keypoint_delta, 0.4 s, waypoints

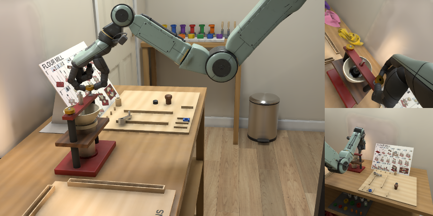R -247 377 1155, -1 100 0, -99 -1 -17, 11, tips 22 35 129, 24 76 131, 8 54 76, -13 52 68. Base. Camera 582, -1 36 93, 100 3 0

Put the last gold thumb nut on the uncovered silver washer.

R500505500489501498511501502t501509496i502490496m500500500r500500500 B500500500
